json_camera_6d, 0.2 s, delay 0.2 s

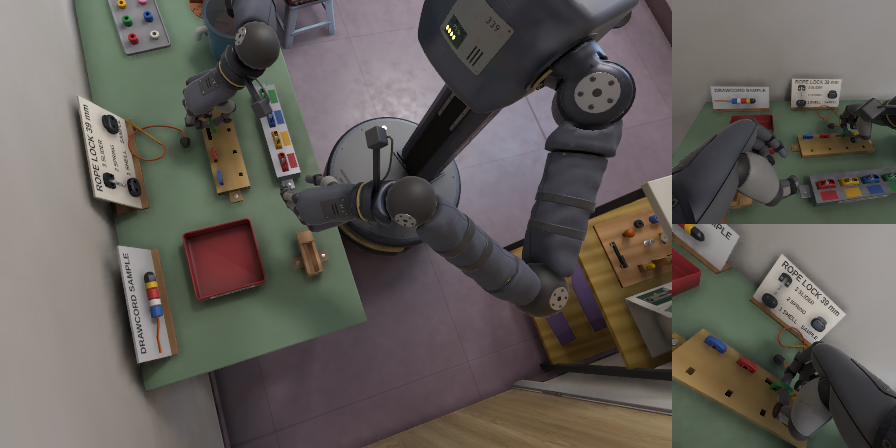R -255 -202 840, -16 28 95, -94 24 -23, 0, tips 18 36 105, 19 54 108, 7 43 70, -10 40 62, -21 39 56. L -65 -70 728, -40 -34 85, 88 -40 25, 16, tips 15 -26 124, 15 -69 126, 6 -44 74, -10 -40 66, -21 -39 59. Base. Camera 812, 15 -28 -95
{"right": {"position": [-0.255, -0.202, 0.840], "rotation": [0.292, 0.929, -0.229, -0.944, 0.240, -0.228], "gripper": 0.000, "thumb": [0.018, 0.036, 0.105], "index": [0.019, 0.054, 0.108], "middle": [0.007, 0.043, 0.070], "ring": [-0.010, 0.040, 0.062], "little": [-0.021, 0.039, 0.056]}, "left": {"position": [-0.065, -0.070, 0.728], "rotation": [-0.257, -0.847, -0.465, 0.879, -0.405, 0.251], "gripper": 0.016, "thumb": [0.015, -0.026, 0.124], "index": [0.015, -0.069, 0.126], "middle": [0.006, -0.044, 0.074], "ring": [-0.010, -0.040, 0.066], "little": [-0.021, -0.039, 0.059]}, "base": [0.000, 0.000, 0.000]}

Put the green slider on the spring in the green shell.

{"right": {"position": [-0.183, -0.260, 0.843], "rotation": [0.267, 0.936, -0.230, -0.940, 0.200, -0.276], "gripper": 0.000, "thumb": [0.019, 0.039, 0.104], "index": [0.020, 0.050, 0.106], "middle": [0.007, 0.043, 0.065], "ring": [-0.010, 0.041, 0.058], "little": [-0.021, 0.040, 0.053]}, "left": {"position": [-0.064, -0.071, 0.728], "rotation": [-0.257, -0.847, -0.465, 0.879, -0.405, 0.251], "gripper": 0.016, "thumb": [0.015, -0.026, 0.124], "index": [0.015, -0.068, 0.126], "middle": [0.006, -0.044, 0.073], "ring": [-0.010, -0.040, 0.066], "little": [-0.021, -0.039, 0.059]}, "base": [0.000, 0.000, 0.000]}
